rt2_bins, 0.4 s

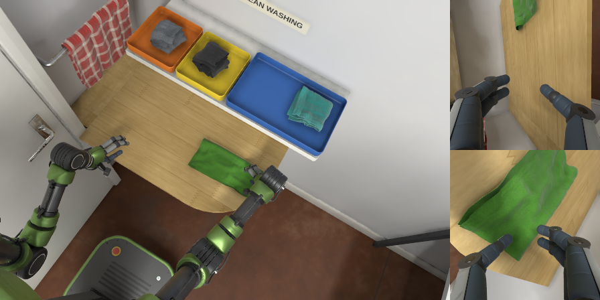R 689 -273 53, 36 50 -79, 45 65 62, 39, tips 0 -29 145, 12 28 147, -12 28 147. L 498 204 132, 82 -27 -50, -48 16 -87, 49, tips 0 34 145, 12 -33 146, -12 -33 146. Base. Camera 246 -245 1284, 37 9 -93, 50 -86 11

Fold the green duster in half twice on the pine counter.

0 128 127 117 128 128 128 174 128 128 128 128 128 128 128 128 128 128 128 128 128 128 128 154 128 128 128 128 128 128 128 128 128 128 128 128
